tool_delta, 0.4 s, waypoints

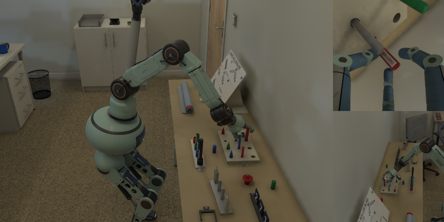R 402 931 1436, 63 67 40, 55 -74 37, 39, tips 0 -27 147, 24 14 147, -24 13 147. Base. Camera 1793, 0 49 87, 100 1 0

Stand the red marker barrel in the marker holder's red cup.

R500500500500500500494i496497501m504498501
